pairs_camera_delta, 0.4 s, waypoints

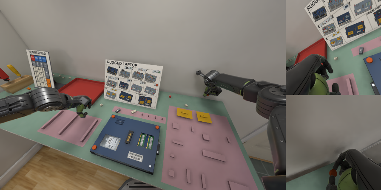R 484 7 717, -1 74 67, 92 -26 29, 6, tips 18 31 107, 18 61 108, 7 44 67, -10 41 60, -21 40 54. L -299 91 520, -1 75 66, 1 66 -75, 15, tips 17 -25 107, 18 -68 108, 6 -44 74, -10 -40 66, -21 -39 60. Base. Head 0 42. Camera 1322, 0 -74 -67

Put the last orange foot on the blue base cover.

R: position x=+0 y=+0 z=-3 rotation rx=+0.1 ry=+0.0 rz=+0.0 grip=-3 thumb thumb_x=+0 thumb_y=+2 thumb_z=-1 index index_x=+1 index_y=-3 index_z=-1 middle middle_x=+0 middle_y=+0 middle_z=+0 ring ring_x=+0 ring_y=+0 ring_z=+0 little little_x=+1 little_y=+0 little_z=+1 | L: position x=+0 y=+1 z=-3 rotation rx=+0.2 ry=+0.0 rz=+0.0 grip=+1 thumb thumb_x=+0 thumb_y=-1 thumb_z=+0 index index_x=+0 index_y=+0 index_z=+0 middle middle_x=+0 middle_y=+0 middle_z=+0 ring ring_x=+0 ring_y=+0 ring_z=-1 little little_x=+0 little_y=+0 little_z=+0 | base forward=-65 left=+20 turn_left=-0.3
